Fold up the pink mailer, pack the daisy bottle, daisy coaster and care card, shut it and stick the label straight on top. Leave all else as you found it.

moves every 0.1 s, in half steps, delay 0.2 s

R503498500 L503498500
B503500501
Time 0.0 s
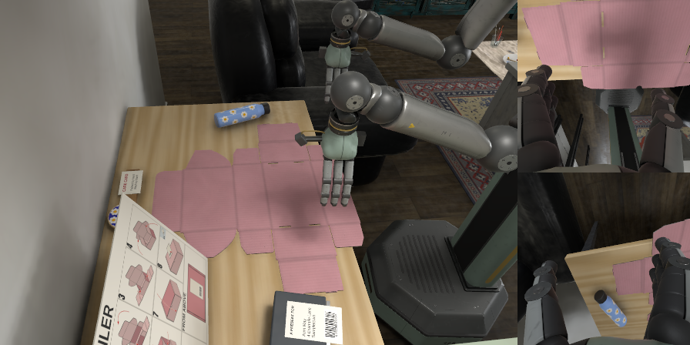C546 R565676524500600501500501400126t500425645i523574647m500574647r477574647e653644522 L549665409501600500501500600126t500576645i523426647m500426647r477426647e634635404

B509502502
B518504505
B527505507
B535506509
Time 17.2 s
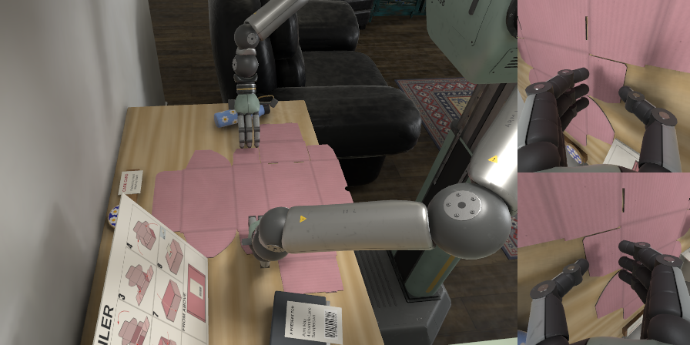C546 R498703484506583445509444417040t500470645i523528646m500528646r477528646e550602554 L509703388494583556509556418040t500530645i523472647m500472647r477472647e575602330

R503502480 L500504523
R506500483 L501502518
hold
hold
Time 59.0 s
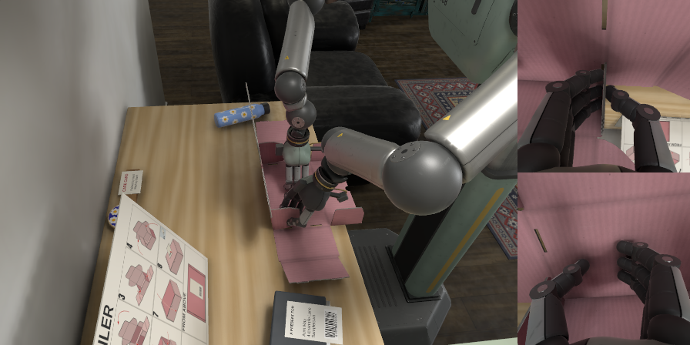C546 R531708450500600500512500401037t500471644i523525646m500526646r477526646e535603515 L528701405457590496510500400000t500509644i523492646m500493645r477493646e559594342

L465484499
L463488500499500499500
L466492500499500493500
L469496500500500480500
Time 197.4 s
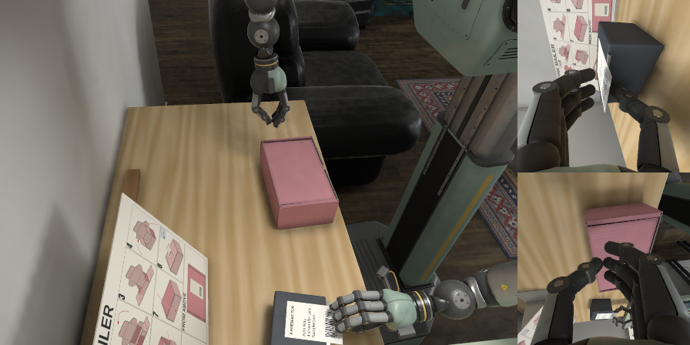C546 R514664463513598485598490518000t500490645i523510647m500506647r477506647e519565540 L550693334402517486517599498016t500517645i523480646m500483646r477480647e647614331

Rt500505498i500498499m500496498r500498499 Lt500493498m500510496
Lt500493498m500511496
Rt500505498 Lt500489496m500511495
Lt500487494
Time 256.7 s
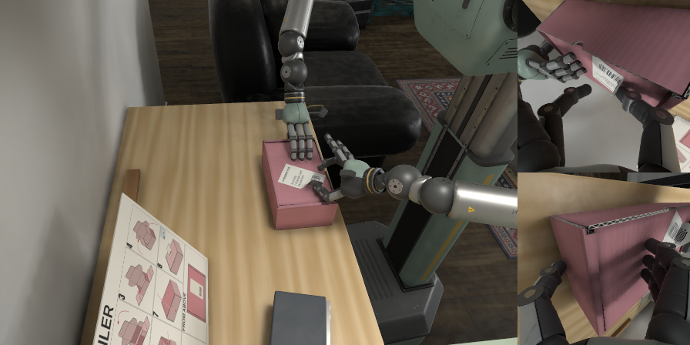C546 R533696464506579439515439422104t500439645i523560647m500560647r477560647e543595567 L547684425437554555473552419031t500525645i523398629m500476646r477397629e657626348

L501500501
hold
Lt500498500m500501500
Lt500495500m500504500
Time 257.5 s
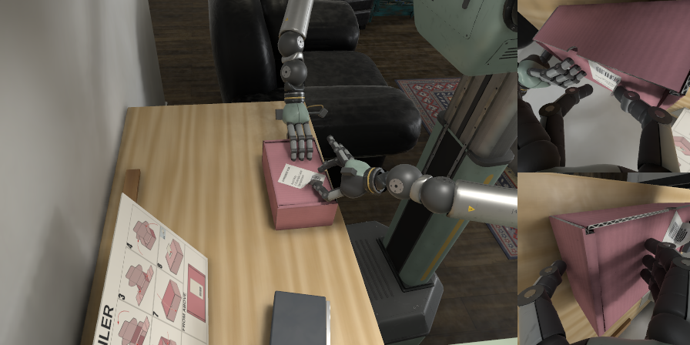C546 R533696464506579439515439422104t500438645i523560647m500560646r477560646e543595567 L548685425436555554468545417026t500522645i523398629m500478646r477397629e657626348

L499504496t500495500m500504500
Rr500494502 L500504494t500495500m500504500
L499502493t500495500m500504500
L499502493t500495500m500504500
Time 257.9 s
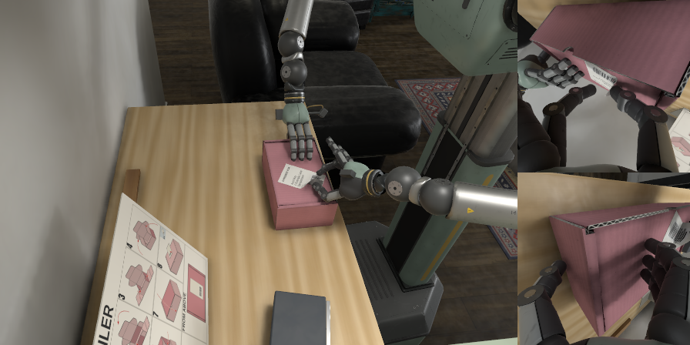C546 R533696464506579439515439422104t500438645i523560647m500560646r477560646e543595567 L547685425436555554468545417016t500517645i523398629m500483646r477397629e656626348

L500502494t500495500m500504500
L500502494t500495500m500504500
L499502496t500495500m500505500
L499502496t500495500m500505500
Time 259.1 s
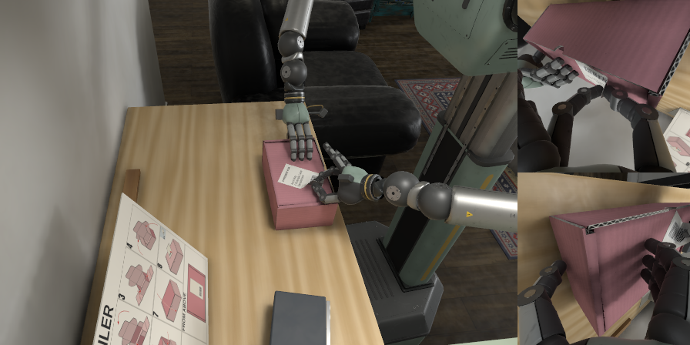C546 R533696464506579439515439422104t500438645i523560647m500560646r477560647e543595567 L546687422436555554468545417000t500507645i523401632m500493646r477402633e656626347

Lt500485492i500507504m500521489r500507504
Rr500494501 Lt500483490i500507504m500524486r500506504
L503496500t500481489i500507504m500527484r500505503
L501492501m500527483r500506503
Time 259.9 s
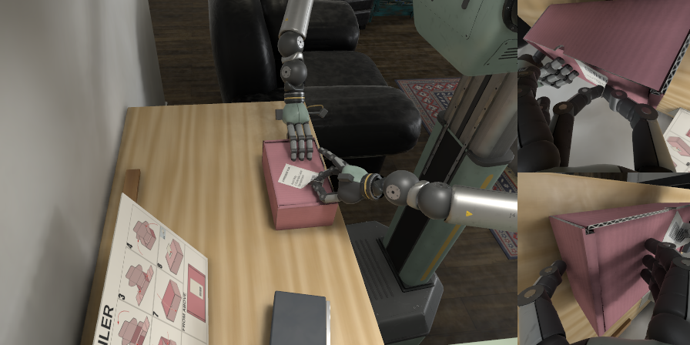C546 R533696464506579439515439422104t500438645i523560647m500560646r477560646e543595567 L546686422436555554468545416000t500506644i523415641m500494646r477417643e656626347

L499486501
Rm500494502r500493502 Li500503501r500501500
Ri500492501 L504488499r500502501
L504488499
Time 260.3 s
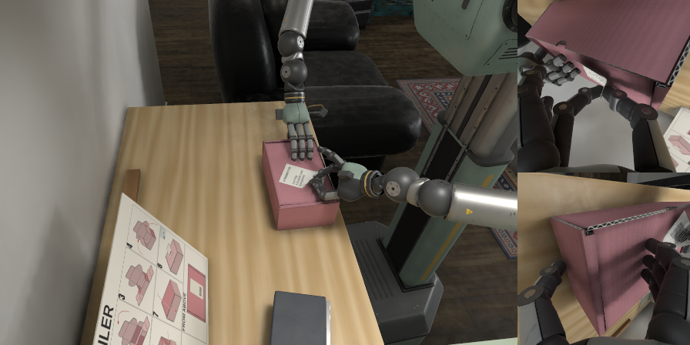C546 R533696464506579439515439422104t500438645i523560647m500560646r477561647e543595567 L546685423436555554469545416000t500506644i523421645m500494646r477420644e655626347

hold
Rm500492501r500492501
Rr500491501
R503516503 L500494500499498496500
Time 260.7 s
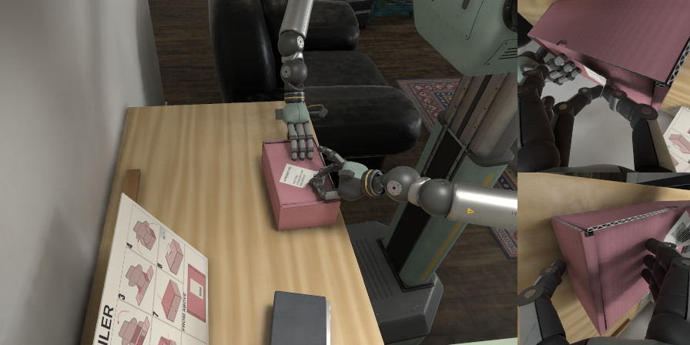C546 R533696464506579439515439423105t500439645i523561646m500561647r477561647e543595567 L546684423436555554468545416000t500506644i523423645m500494646r477422645e655626346

R503518503 L500494500494492486500
R503520503i500491501m500492502r500491502 L499492501491490477500
R503520506 L499490501489488475500
R503522506 L499490501489490475500
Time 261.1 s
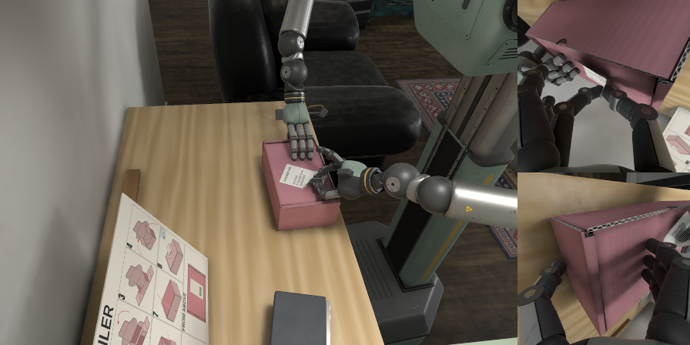C546 R533696464506579439515438423104t500439645i523561646m500561646r477561646e543595567 L545684423438559551473545415000t500506644i523423645m500494646r477422645e654626347

R503522506i500490502m500491502r500490502 L496490501491494477500
R503522506m500490502r500489502 L496490501493498482500
Rm500489502r500488502 L497488503493498484500
Ri500488502 L497488503494498489500
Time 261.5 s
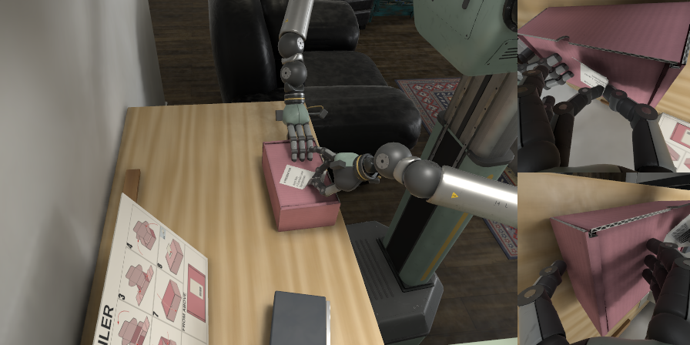C546 R533697464506578438515438423106t500439645i523562646m500562646r477562646e543596567 L544683423447574541487541410000t500506645i523423645m500494646r477422645e646630348

Rm500488502r500487502
L501492499
Ri500487502m500487502r500486502
Ri500487503
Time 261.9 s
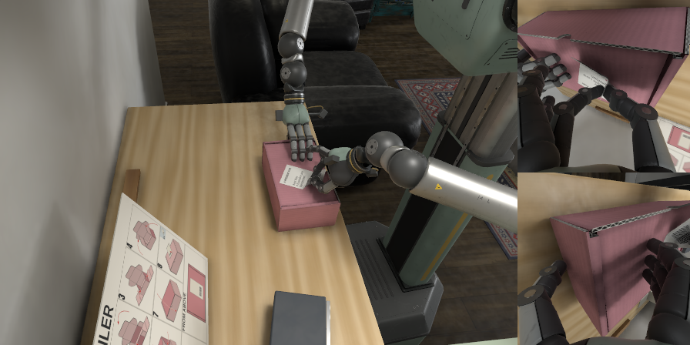C546 R533697464506578438515437423106t500439645i523562646m500562646r477562646e543596567 L544683423453580538492538408000t500507645i523423645m500494646r477422645e639632348

R504516507524502501500i500486503m500487502r500485502 Lt500479487m500526484
R504508510542504503500m500486502
R504504510550504504500i500486503r500485503
R503506508547502504500i500486503r500485503 L503492497
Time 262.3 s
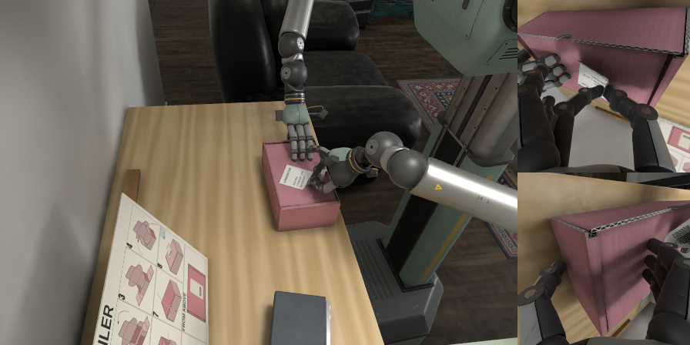C546 R533697464506579438515438423106t500439645i523562646m500562646r477562646e543595567 L544683423453580538492539408000t500507645i523423645m500494646r477422645e639632348

R503508508544502504500m500486503r500485503 L503492497
R503512508542502506500e446500421 L504492496
R501516510537502506500i500487502 L503492494
R501522510528500503500
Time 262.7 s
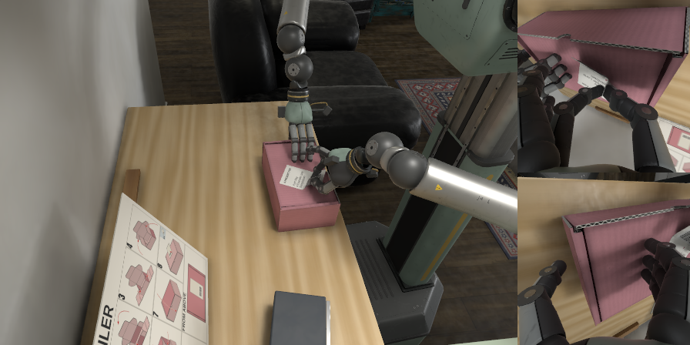C546 R534693464503592460515460409104t500438645i523560647m500560646r477560646e536593560 L544683423453580538491539408000t500507645i523423645m500494646r477422645e639632348

Rm500488502r500486502
Ri500488502
hold
hold
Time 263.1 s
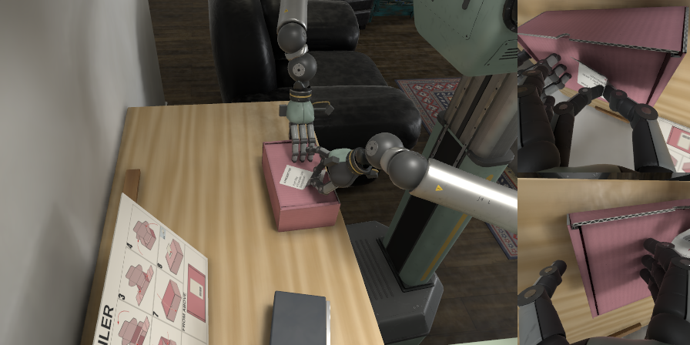C546 R534691464501595469516469406103t500438645i523559647m500559647r477559647e531592555 L544683423453580538491539408000t500506644i523423645m500494646r477422645e639632348

Rm500489502 Lt500477486m500529481
Ri500489501r500487502 Lm500530481
hold
L504490496
Rm500490502 L504488496
Lt500478487m500531478
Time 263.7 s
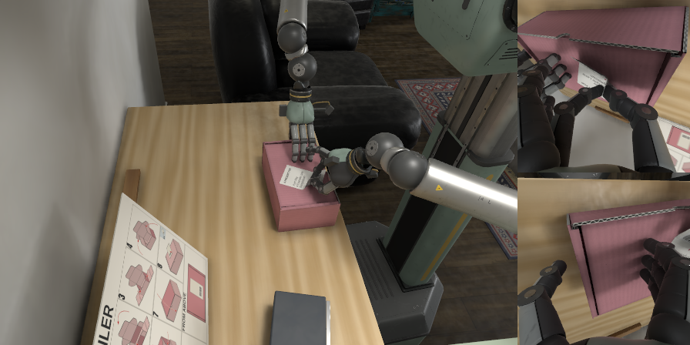C546 R534691464501595469516469406103t500439645i523559647m500559647r477559647e531592554 L544683423453580538492539408000t500506644i523423645m500494646r477422645e639632348

Ri500490501 L504486496
Rr500488502 L503486494
L503486494
Ri500491502
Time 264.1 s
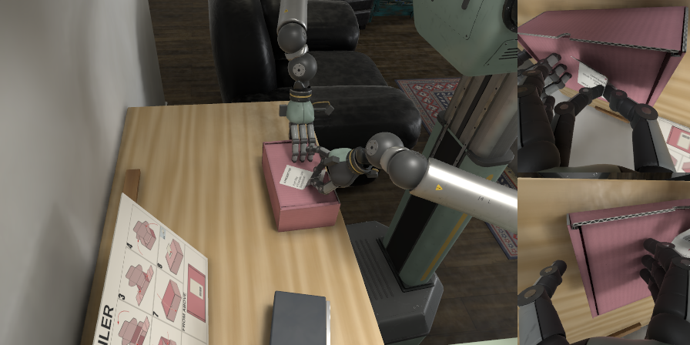C546 R534691464501595469516469406103t500439645i523559647m500559647r477559647e531592555 L544683423453580538492539408000t500507645i523423645m500495646r477422645e639632348

Rm500491502
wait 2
L503492497
L499494499501498499500e499504507
L494494497507494487500
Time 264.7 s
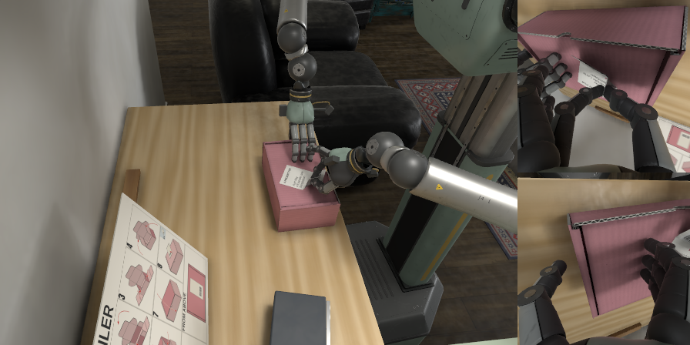C546 R534691464501595469516469406103t500439645i523559647m500560647r477560647e531592555 L544682422453580538492539408000t500507645i523423645m500495646r477422645e639632347

L492492497511488477500
R501528510517502500500i500491501 L492502494511484472500
L489506494511484469500
Ri500492501m500491502 L489504494511482469500
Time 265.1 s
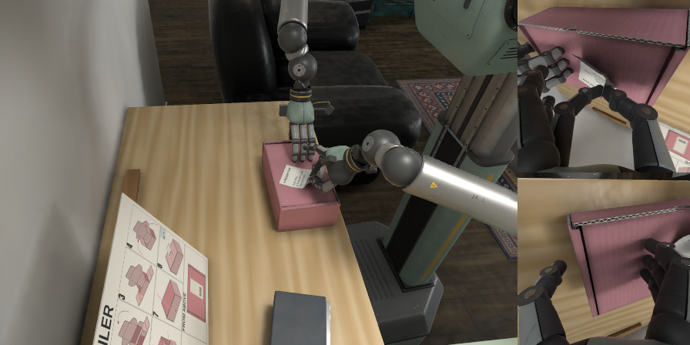C546 R534691464501595469516469406103t500439645i523559647m500560647r477560647e531591554 L542681422458581540499544410000t500506644i523423645m500494646r477422645e633633349

L490504493511480469500e439498499
L493506493511480469500e441488489
L493506493508480472500e445480482
L493506493506484475500e453478482
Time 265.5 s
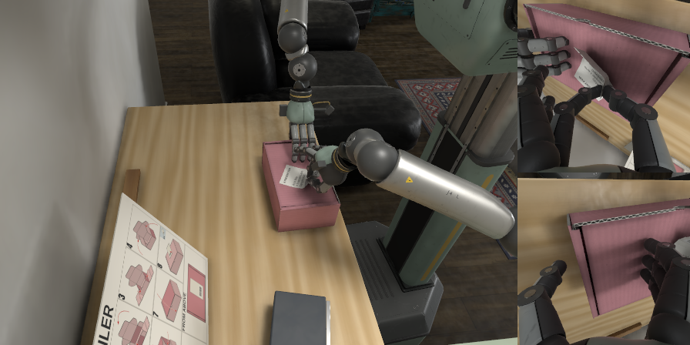C546 R534691464501595469516469406103t500439645i523559647m500560647r477560647e531592555 L540681422470585543521550416000t500505644i523423645m500494646r477422645e621634349

L496506493504486479500e462478482
Ri500492502 L496504493503486483500e469478480
L496504493503486483500e472478480
L496504493503486483500e470478482
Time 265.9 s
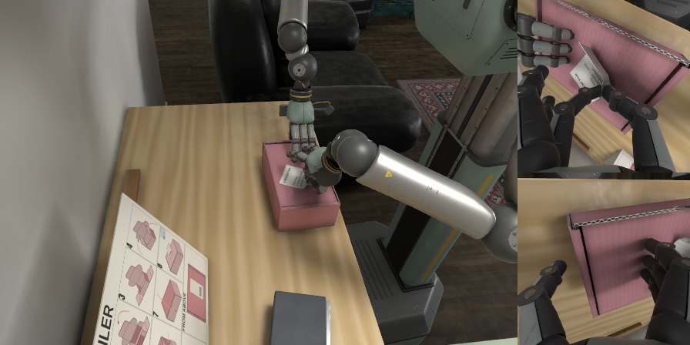C546 R534691464501595469516469406103t500439645i523560646m500560647r477560647e532592555 L539681421480587545541549423000t500505644i523423645m500494646r477422645e610630346

Ri500492502 L497506494501488484500m500532477e472478483
L497506494501488484500e472478486
L497504492500488486500e473478487
Rm500491501 L499504493500492492500e483486492
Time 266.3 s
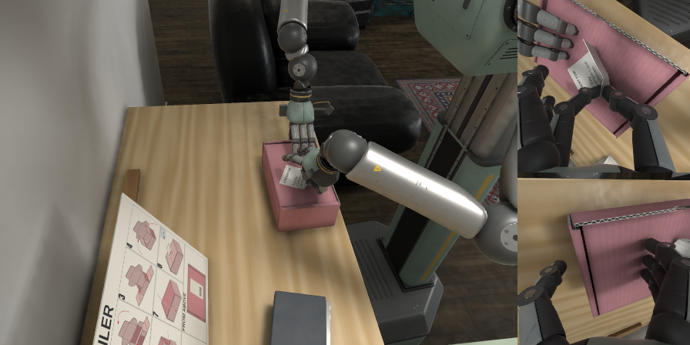C546 R534691464501595469516469406104t500439645i523560647m500560647r477560647e531592555 L539682421486588546554546429000t500505644i523423645m500494646r477422645e604625342

hold
R503528508
hold
L500502494
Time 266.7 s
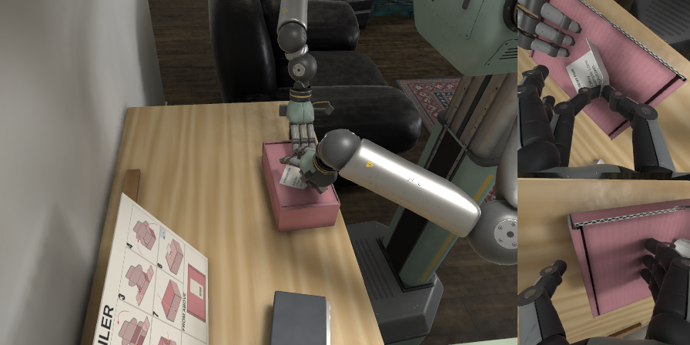C546 R534691464501595469516469406104t500439645i523560647m500560646r477561647e531592555 L539682421490588546560543432000t500505644i523423645m500494646r477422645e600622340

L499496496e493492496
Ri500492501r500486501 L499488496e487486493
Rm500491502 L494482497e482482493
L490482499e477482494
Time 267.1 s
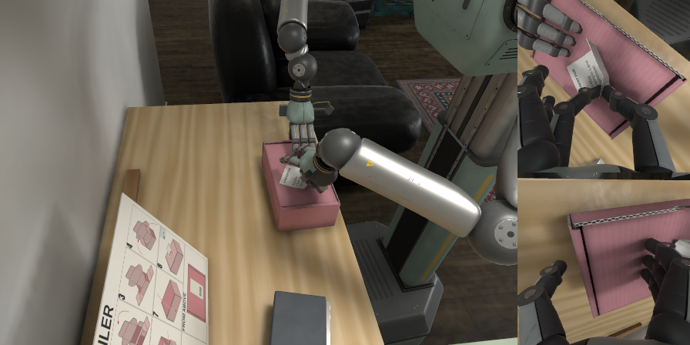C546 R534691464501595469516469406103t500439645i523560647m500560646r477560647e531592555 L538681421490588546560543433000t500505644i523423645m500494646r477422645e600622340

Ri500493502 L486484500499500499500e475484497
L484488501e473484499
Rr500486502 L483492503t500480489m500533477e476484499
L483494503e477486500
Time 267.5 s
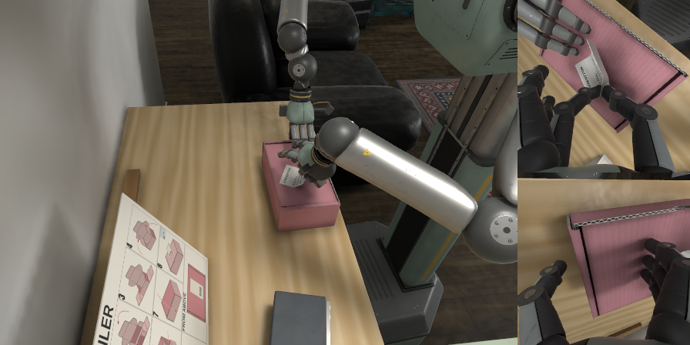C546 R534691464501595469516469406103t500439645i523560646m500560646r477560646e531592554 L536676422490588546560542432000t500505644i523423645m500494646r477422645e595618339

L483496503e480488500
L484498501e482488501
L490500501e486488497
Rr500486503 L494498500e487486496
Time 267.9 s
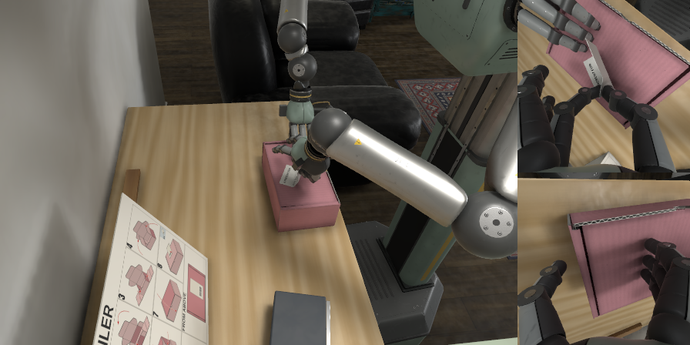C546 R534691464501595469516469406104t500439645i523560646m500560646r477560646e531592555 L533674423490588546560542432000t500505644i523423645m500494646r477422645e590615338

L499498499e492488494
L499498499e493488496
Le494492497
hold
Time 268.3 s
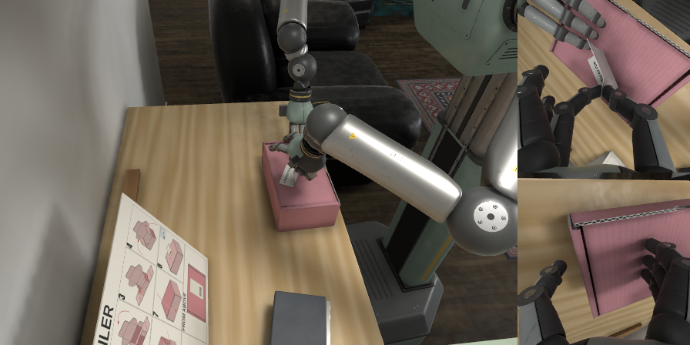C546 R534691464501595469516469406104t500439645i523560646m500560646r477561646e532592555 L531673424490588546561542432000t500505644i523423645m500494646r477422645e587612338

hold
Rr500485502
Rm500490502
L499496499
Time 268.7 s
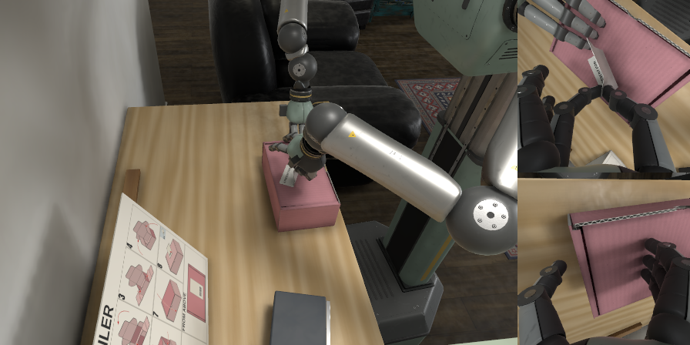C546 R534691464501595469515469406104t500439645i523560646m500560646r477561646e532592555 L531673424490588546561542432000t500505644i523423645m500494646r477422645e587611337

L499494499
L499492499
hold
L500496500
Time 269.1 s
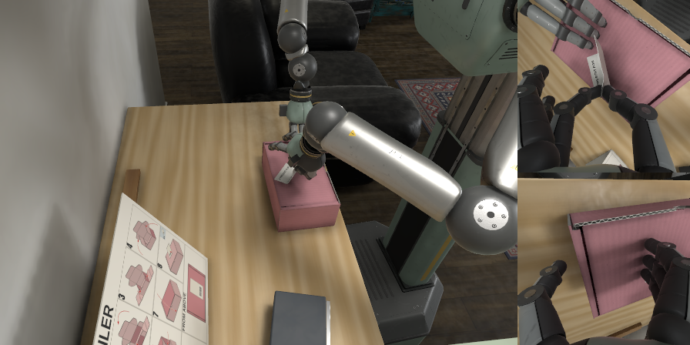C546 R534691464501595469516469406104t500439645i523560647m500560646r477560646e532592555 L530672424490588546561542432000t500505644i523423645m500494646r477422645e586611337

L500496500
Rr500484503
L500502500
hold
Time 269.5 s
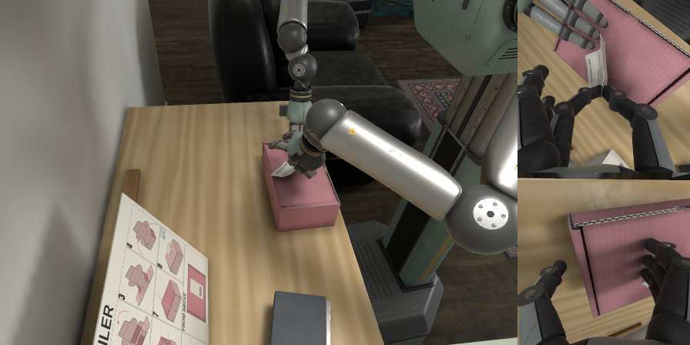C546 R534691464501595469516469406104t500439645i523560647m500560646r477560646e532592555 L530671424490588546561542432000t500505644i523423645m500494646r477422645e586610337

Rm500490502
hold
hold
R501502510t500496500i500497502m500494503r500488503 L507484499504488510500
R500480511t500493500i500501502m500499503r500493504 L514468497510476518500
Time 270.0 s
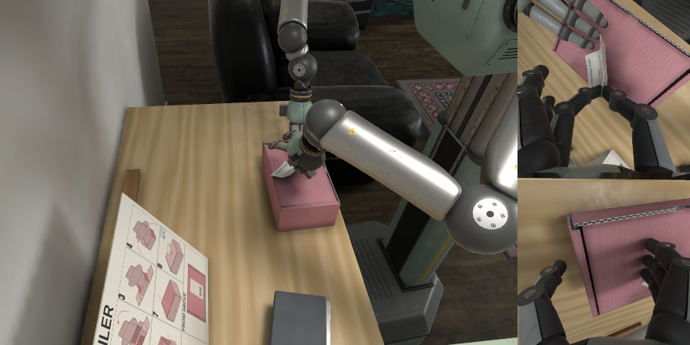C546 R534691464500595469516469406103t500439645i523560647m500560647r477560647e532592555 L530671424490588546561542432000t500505644i523423645m500494646r477422645e586610337

R493468521511500500500t500490500i500507502m500504503r500499504 L518464499511472520500
R486468534501500499500t500491501i500514500m500512500r500505503 L520474503511472520500
R476480538496500499500t500491499i500516496m500517496r500519496 L521490510513474521500t500482490m500530479
R473492533494500500500t500489496i500515494m500517493r500522492 L520504514511474523500t500481490m500532478
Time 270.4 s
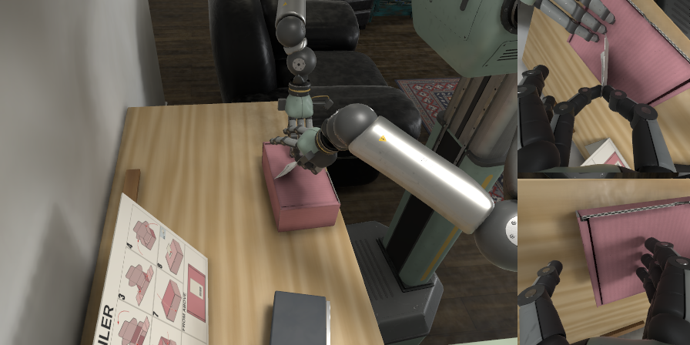C546 R532687468501596473515473405113t500431645i523564649m500561650r477557651e531589555 L532666423471583548565553446000t500505644i523423645m500494646r477422645e596611332

R470498527494500500500t500487494i500513493m500516492r500522490 L518512513511472523500t500483491m500529480
R473502518494500500500t500487492i500513492m500514491r500517490 L520516511513472521500t500481490m500532478
R480504511t500489494r500511493 L520516511513472521500t500480489m500533476e588524511
R486506508 L518516510513472521500
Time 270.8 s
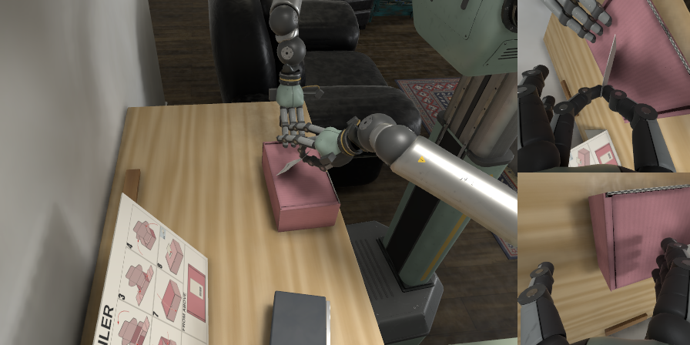C546 R526685474501595468515469406126t500419642i523581643m500580643r477579643e535585563 L536667426449573546565568465000t500506644i523423645m500494646r477422645e614614329

R489506506t500496497 L518516510511470523500
R493508504 L520516511511470523500
R496510504 L520518511511470523500
R499508507 L518518513509470523500
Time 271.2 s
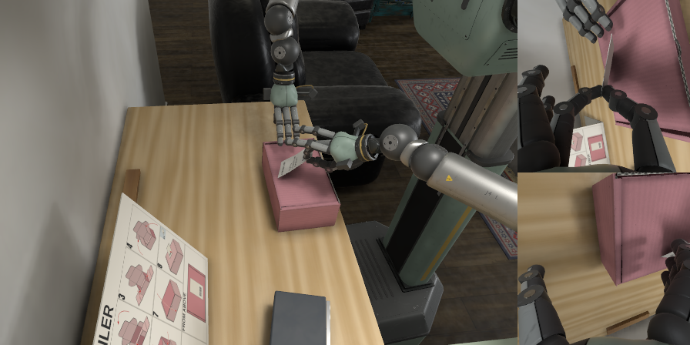C546 R523686476502595468515468406126t500411637i523588638m500587638r477587638e536585564 L539669428432561541560578482000t500505644i523423645m500494646r477422645e633621334

R500504506 L517516511509472523500
L517516511510474521500
R503500500 L511510508506482514500t500483491m500531479
Lt500485492m500528482r500501500
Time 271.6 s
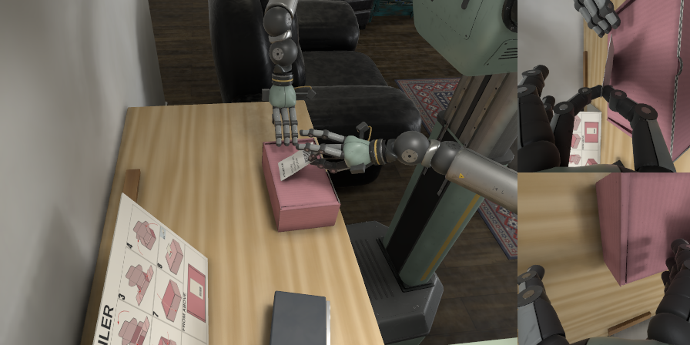C546 R522688477502595468515468406126t500411636i523588638m500588638r477587638e536586565 L543673430415545527547588502000t500505644i523423645m500494646r477422645e647630348

Lt500491496i500502501m500520489r500502501
Lt500493497i500501501m500517491r500501500
Lt500492497
L503500500i500499500m500517490r500499500
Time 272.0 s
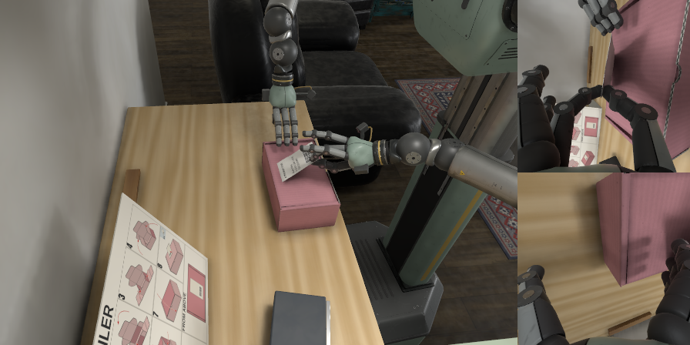C546 R522688477502595468515468406126t500411636i523588638m500588638r477587638e536586565 L544674431412541523543590506000t500506644i523423645m500494646r477423646e651633354

hold
R501498499
L503500500
hold
R501500499
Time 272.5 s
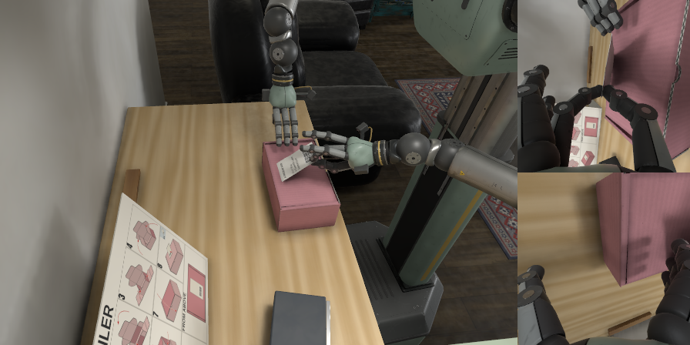C546 R522688477501595468515468406126t500411636i523588638m500588638r477587638e536586565 L544674431412541523543590506000t500507645i523423646m500494646r477422646e651633354

hold
L503502500501500496500
L506508500503502486500
L506512500501502479500
L506514500503502477500
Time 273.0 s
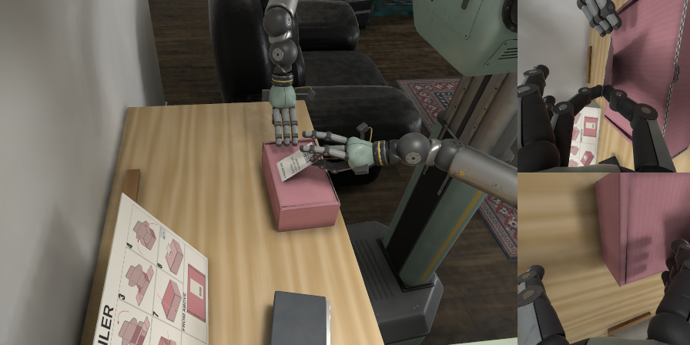C546 R522688477501595468515468406126t500411636i523588638m500588638r477587638e536586564 L544674431412542523545589506000t500506645i523423646m500494646r477423646e651633354

L506516500503502480500
L504520499501502482500
L503520500501502482500
L503518500503502483500
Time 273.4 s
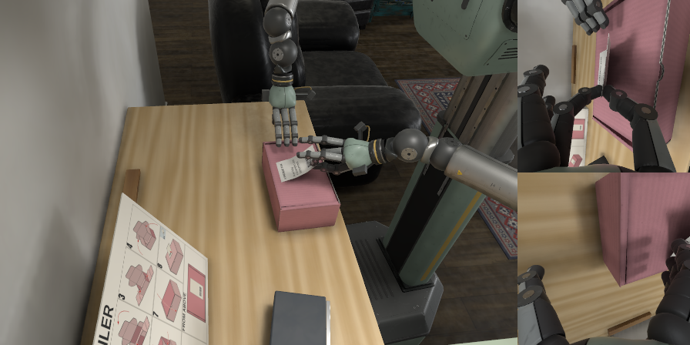C546 R522688477501595468515468406126t500411636i523588638m500588638r477587638e536586564 L545678431420555525558581507000t500506645i523423646m500494646r477423646e648632352

L503516500501500487500
L503514500501500490500
L501508499501500493500
hold
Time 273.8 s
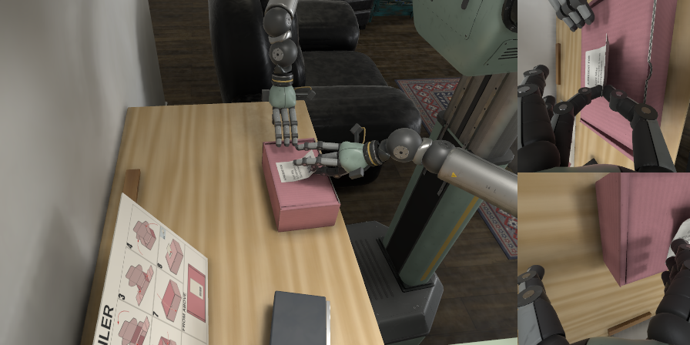C546 R522688477501595468515468406126t500411636i523588638m500588638r477587638e536586564 L545683431428564526568573508000t500506645i523423646m500494646r477423646e645632350

hold
hold
R507500465503498500500e476504467
R513504431503496500500e458512435
